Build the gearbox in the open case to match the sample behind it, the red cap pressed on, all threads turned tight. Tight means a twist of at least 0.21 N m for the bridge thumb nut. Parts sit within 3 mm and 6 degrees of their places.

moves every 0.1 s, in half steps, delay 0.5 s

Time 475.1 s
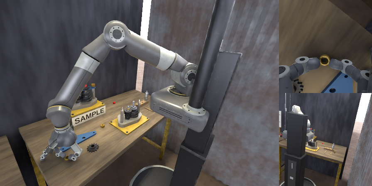C522 R421644369499600500401499514018t500476658i530607670m500518660r470606671e475496395

R550438575499506498500i500497501r500499500
R559444581500508497500e538430556
R565450581500510497500
R566454583500512497500i500496501r500498500
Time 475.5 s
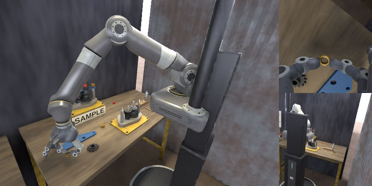C522 R424636373499600500401499514018t500476658i530602673m500518660r470598676e479488398

R569456586502512499500
R569456586502512499500
R569458586500512497500
R569460586500512497500
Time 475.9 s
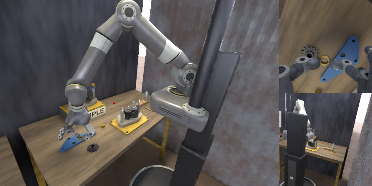C522 R436623390499600499402499520018t500476658i530599675m500518660r470596676e488472410

R567460584500512497500
R570460585500512497500
R570462585500512497500
R569464586499512498500
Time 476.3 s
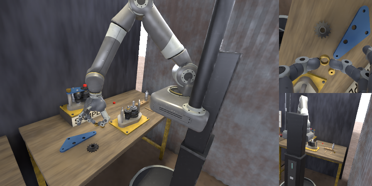C522 R452614409499600500404499529018t500476658i530595676m500518660r470594676e501459420

R570466588500512500500
R571470586502512499500
R571474586500512497500
R571478589500514497500
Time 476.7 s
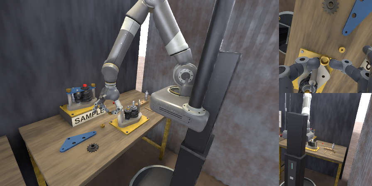C522 R467605428499600500407499538018t500476658i530595676m500518660r470594676e516449428

R569484586500514497500
R562492578502510499500
R551504559502508499500
R531518537
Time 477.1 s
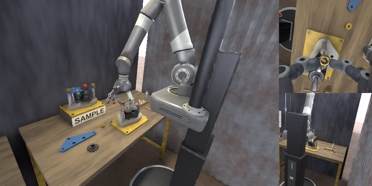C522 R483598447499600499411499546018t500476658i530595676m500518660r470594676e531443433

R512520519502502499500
R502510506
hold
hold
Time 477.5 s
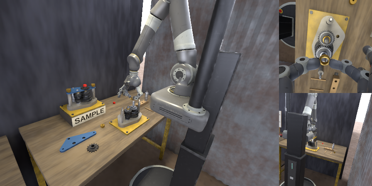C522 R497596464499600499416500554018t500476658i530595676m500518660r470594676e539441437

R499508498
R499516498
R499516498
R500516500
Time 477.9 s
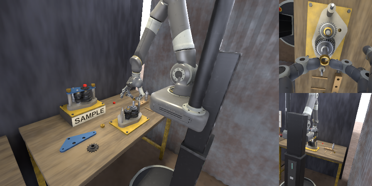C522 R499599466500600500416500554018t500476658i530595676m500518660r470594676e538443440

R500520500
R500526500
R500536500
R502542499
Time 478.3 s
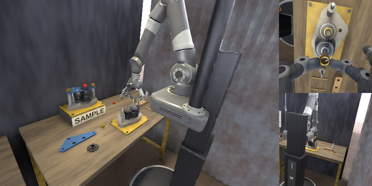C522 R499602466500600500416500554018t500476658i530595676m500518660r470594676e535444441

R502534499
R502522499
R502510499
hold
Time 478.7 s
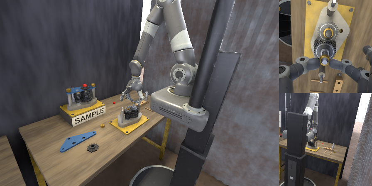C522 R499608466500600500416500554018t500477658i530595676m500518660r470594676e530447446

hold
Rt500504498m500494497
R500498500t500501499m500498499
Rt500499500m500501500
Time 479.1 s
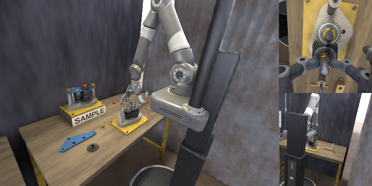C522 R499613466500600500416500554018t500477658i530595676m500518660r470594676e526450449

Rt500497500m500502500
Rt500496500m500504500
Rt500494500i500505498m500508500r500506498
Ri500515492r500515492
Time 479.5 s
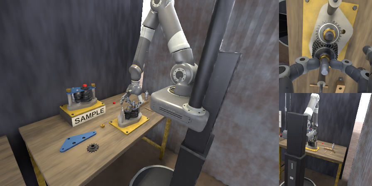C522 R499613466500600500416500554018t500477658i530595676m500518660r470594676e526450449

R500498500t500497500i500517491r500517491
R500492500t500499500i500516490r500516490
R502484503i500514490m500501500r500514490
R506468518i500512491r500512491
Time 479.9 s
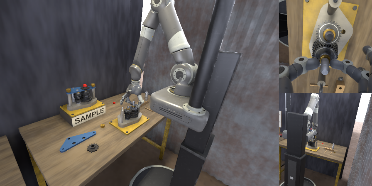C522 R499613466500600500416500554025t500473658i530596675m500522660r470595676e526450449

R515454539500502500500i500509493r500509493
R526454571i500506496r500506495
R537462598t500497500m500503500
R539474614500500500500
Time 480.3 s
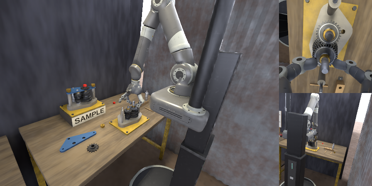C522 R499611466500600500416500554033t500471658i530615665m500526660r470615665e527449448

R542484617501500502500
R542492617i500501499
R542496617
R543500618503502500500i500502498
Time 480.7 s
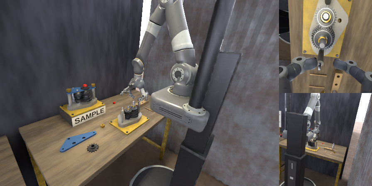C522 R504602481499600500416499555034t500470658i530625657m500527660r470624658e539445449

R542500617504500502500
R542502617504500502500
R542506617
R538514609
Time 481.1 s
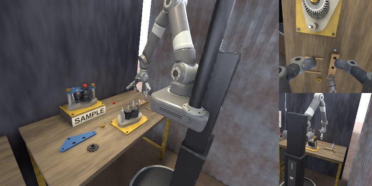C522 R514599507498600500416498555039t500468658i530623658m500530660r470624657e545449459

R535520594
R524528565
R513532533i500503497
R503520510
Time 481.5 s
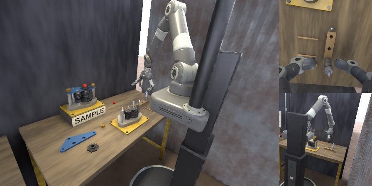C522 R523600533497600502417497555039t500468658i530623659m500530660r470624657e550456472

R500506503
hold
R499500498501500502500
hold
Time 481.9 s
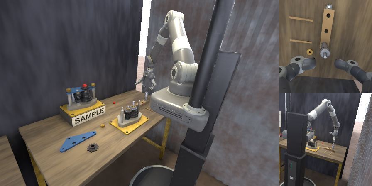C522 R529606548497600501417497555039t500468658i530623659m500530660r470624657e552465483

hold
R500512500
R499526498
R499538498
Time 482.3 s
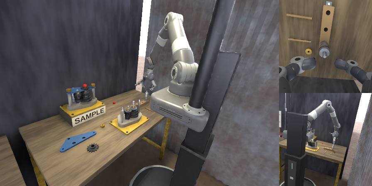C522 R529607549497600502417496555039t500468658i530622659m500530660r470624657e552465483

R500542500
R500542500
R500538500t500501500i500502498m500499499
R500528500t500503499i500501499m500495498r500498502
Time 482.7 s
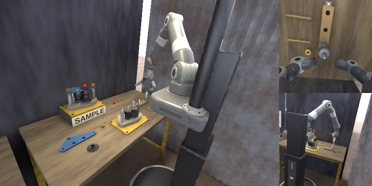C522 R529609549497600502417496555039t500468658i530622659m500530660r470624657e552467484

R500516500t500501500i500502498m500499500r500501500
R499508498t500504499i500501499m500495498r500498502
Rt500501501i500504496m500501501r500501499
hold
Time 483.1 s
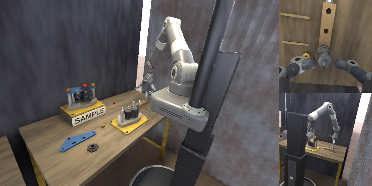C522 R529619549497600502417496555039t500468658i530622659m500529660r470624657e551472489

Rt500503500i500504496m500497501
Rt500505500
Rm500495500
Rt500499500m500499500
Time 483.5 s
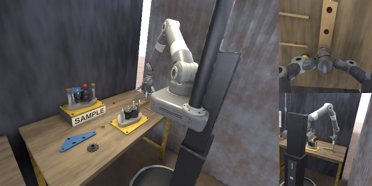C522 R529621549497600502417496555033t500470657i530621661m500526659r470623658e550473490

Rt500502499i500503497m500495498r500498502
Rt500505497i500499500m500489495r500493506
Rt500509495i500496503m500486493
Ri500494505r500492506
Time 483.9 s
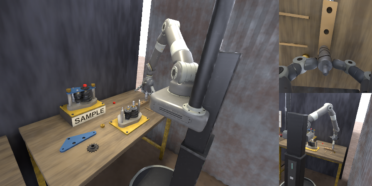C522 R529621549497600503417496555029t500473658i530620661m500524660r470625657e550473490

Rt500510496i500495504m500486494r500492506
Ri500497502r500492506
Ri500497502r500492505
Rr500492505
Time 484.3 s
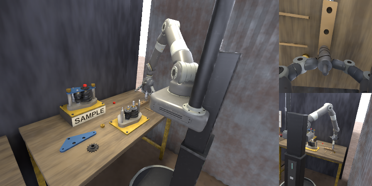C522 R529621549496600502417496555027t500472658i530616665m500522659r470620661e550473490

Ri500497502r500492505
R500496500r500492505
R500488500r500492505
R500472500r500493504
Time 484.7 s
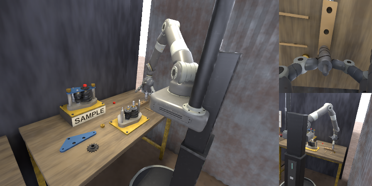C522 R529621549496600503417496555026t500473658i530610669m500522659r470611668e550473490

R500454500
R494444489500504500500
R482448471500512500500
R466460443499526498500
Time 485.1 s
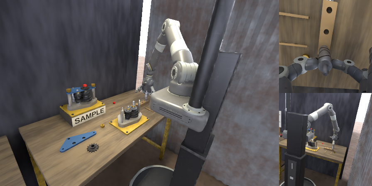C522 R529620549497600502417496555026t500473658i530607671m500522660r470601673e551473490

R450474418499538498500
R441482404500544500500
R439486398500546500500
R438490396497548500500
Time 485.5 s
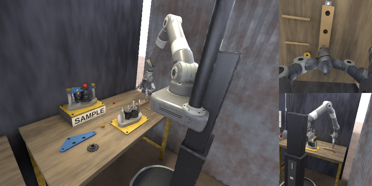C522 R527610546496600503419495559026t500473658i530607671m500522660r470597676e550465483

R438492396497548500500
R438494396500546500500
R438496396500546500500
R438496396497546500500
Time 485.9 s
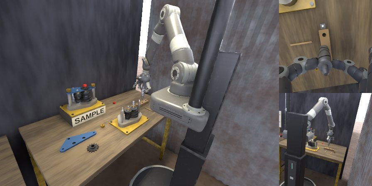C522 R515605526497600504443495582026t500473658i530607671m500522660r470597676e540456469

R441498399497546500500
R442500401500546500500
R445502399500546500500
R448506399499544498500
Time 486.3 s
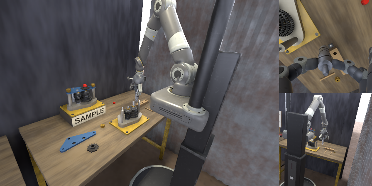C522 R501604502499600505476495597026t500473658i530607671m500522660r470597676e528451454

R453512405500542500500
R464520420498534501500
R478528449498522501500
R489526476498510501500
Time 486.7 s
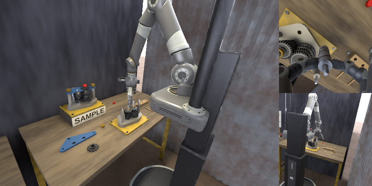C522 R488605480501600504512495599026t500473658i530607671m500522660r470597676e519450439

R497514492
R502502499500500500500
hold
hold
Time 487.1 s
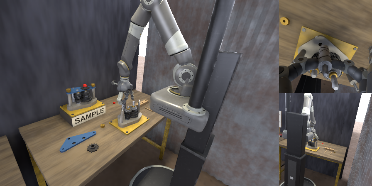C522 R479609463502600504538496592026t500474658i530607671m500522660r470597676e511452429

R498500501
R500504500
R502508499
R502508499500502500500
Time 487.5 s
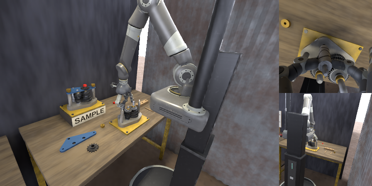C522 R479611462502600504539496592026t500474658i530607671m500522660r470597676e509454429

R500506500
R498506501
R498506501499500498500
R497506500499500496500
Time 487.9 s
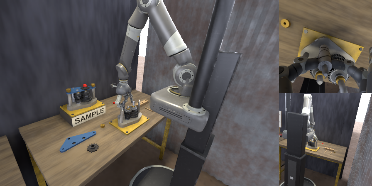C522 R479613461502600504539496592026t500474658i530607671m500522660r470597676e508454429

R496508501499500496500
R496508501499500496500
R497508502499500496500
R498506501
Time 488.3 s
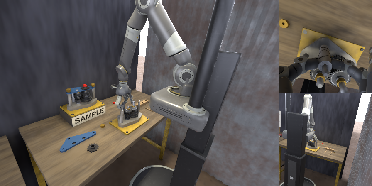C522 R479615462503600503540496592026t500474658i530607671m500522660r470597676e506456430

R498506501
R500504500
R500502500
hold
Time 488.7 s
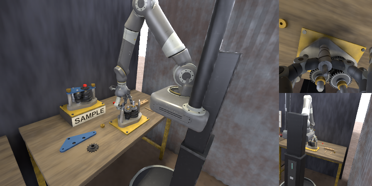C522 R478617462506600503539495592026t500474658i530607671m500522660r470597676e503458430

hold
Rt500506497m500489495
Rt500502499m500496498
Rt500499500m500501500
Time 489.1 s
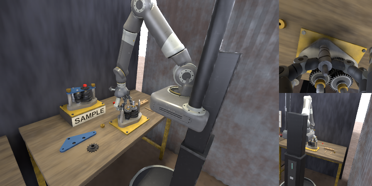C522 R478618462506600503539495592026t500474658i530607671m500522660r470597676e502459430

Rt500498500m500502500
Rt500497500m500503500
Rt500495500m500504500
Rt500495500i500509494m500505500r500513492
R500498500t500497500i500510493r500517490
R500492500t500499500i500509493m500502500r500516490e509494506
R497486500499496498500i500508494r500516489e512492503
R486480498499486498500i500508493r500512491e511492494
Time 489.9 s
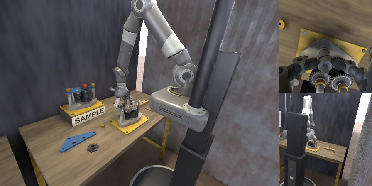C522 R478618462506600503539495592032t500471658i530607671m500526660r470597676e502459430

R470482490500476500500i500510491e506494488
R451498469501462502500r500504496e489504483
R436516446501452502500t500496501i500505496m500505500e473516475
R428528426500448503500i500503497e466524468
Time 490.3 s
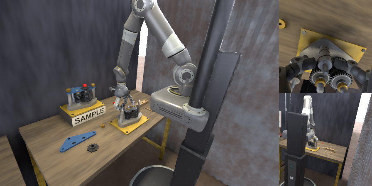C522 R477616462507600503538495592039t500468657i530615665m500529660r470615665e504458430

R426532416500448503500t500496500i500505496e463528465
R426534410501448504500
R429536411499450506500i500502498
R432538411498452504500
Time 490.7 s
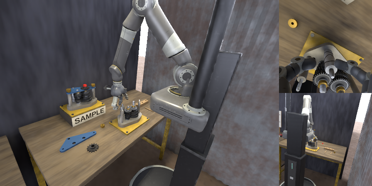C522 R467616455505600505511495599040t500467658i530620661m500530660r470623658e501459427

R430540412498452504500
R434546417498454504500
R444548430500460503500
R462546454500474503500
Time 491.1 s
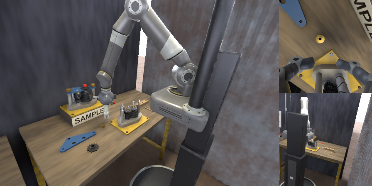C522 R450623436501600506471495596048t500464658i530624657m500534660r470624657e493466418

R482538476498488501500
R495520494498496501500
hold
hold
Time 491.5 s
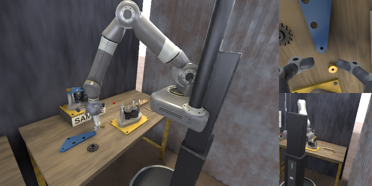C522 R436634418498600505440495580048t500464658i530624657m500534660r470624657e484477411

hold
hold
R500502500
R500510500
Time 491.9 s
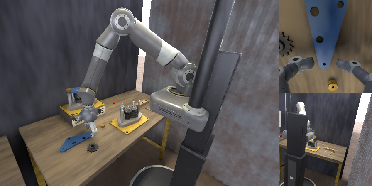C522 R433639415497600504435495576048t500464658i530624657m500534660r470624657e481482410

R500518500
R500522503
R500520503
R500514500
R500512500
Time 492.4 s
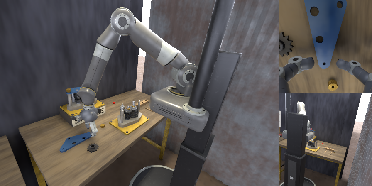C522 R433639415497600504436495576048t500464658i530624657m500534660r470624657e480483410

hold
R501502502
Rt500503500m500496500
Rt500504500
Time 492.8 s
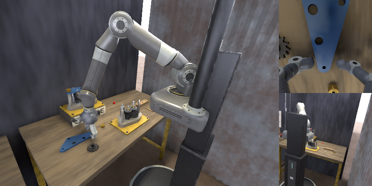C522 R433644415497600504436495576048t500464658i530624657m500534660r470624657e479486410

Rm500495500
Rt500505500m500495500
Rt500506500m500495500
Rt500501500m500495500
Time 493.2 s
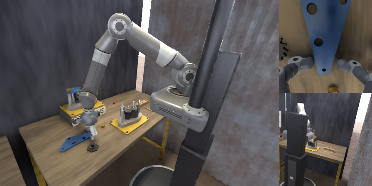C522 R433645415497600504436495576048t500464658i530624657m500534660r470624657e478487410

Rt500499500m500495500
Rt500504498i500497502m500491496r500498502
Rt500507497i500494505m500489495r500494505
Rt500509497i500493506m500488495r500493506
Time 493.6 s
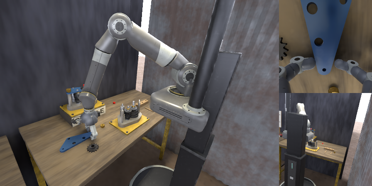C522 R433645415497600504436495576038t500468658i530624657m500529660r470624657e478487410

Rt500510496m500487494r500492506
Ri500493505r500492506
Rt500510496i500492506m500485493r500492506
Rt500511496i500492505r500493505
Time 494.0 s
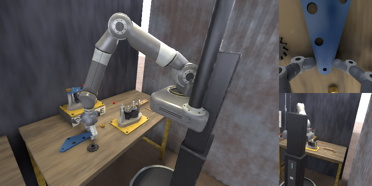C522 R433645415497600504436495576035t500468658i530623658m500526661r470623658e478487410

R499494498503500500500i500493505m500484492r500494504
R499488498508500497500
R498478497511500491500t500512495i500496503m500482491r500496502
R498472497513500490500
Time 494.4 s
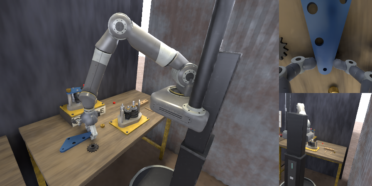C522 R433645415497600504436495576035t500469658i530615664m500526661r470614665e478487410

R499468498514500489500t500513494i500496502m500481490r500496502
R505472504514502489500
R518480517511504491500i500497501m500479489r500497502
R532488531506506495500t500514493i500497501r500497502
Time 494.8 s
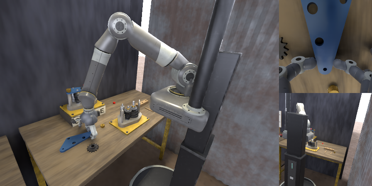C522 R433643415499600508435494576035t500469659i530608670m500526661r470608670e479486405

R539494541502508499500
R540496542500508500500t500515493i500497502m500477488r500497502
R543498543500508500500
R544500544500508500500t500516492i500497502m500476487r500497501
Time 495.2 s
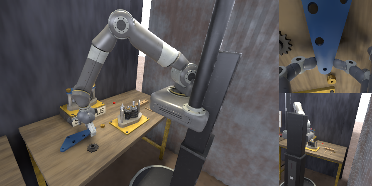C522 R434637415507598517436491576035t500469659i530603672m500527661r470604672e481485397

R541498544500508500500
R539498541502508499500t500517492i500497501m500475486r500497501
R532500531500506500500
R523502520498504501500i500497501m500474486r500497501
